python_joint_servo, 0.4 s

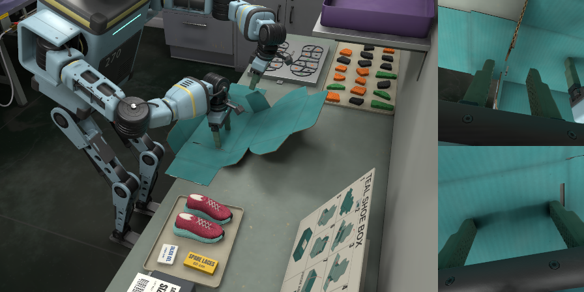R joints 92 17 -83 85 63 -86 64, 524 -44 816, 10 1 -100, 7 -100 0, 91. L joints 109 17 -83 60 94 -103 43, 574 142 938, -27 0 -96, 0 -100 0, 40. Torso joints 428. Base. Camera 999 -1089 1751, -32 69 -65, 91 40 -3
right.servo_j([1.600, 0.289, -1.441, 1.487, 1.106, -1.507, 1.114])
right.gripper.move(0.091)
left.servo_j([1.896, 0.304, -1.455, 1.039, 1.633, -1.805, 0.756])
left.gripper.move(0.040)
torso.move(0.428)
base.move(0.000, 0.000, 0.000)

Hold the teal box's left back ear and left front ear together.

right.servo_j([1.587, 0.289, -1.447, 1.481, 1.106, -1.496, 1.112])
left.servo_j([1.835, 0.291, -1.466, 1.003, 1.589, -1.749, 0.724])
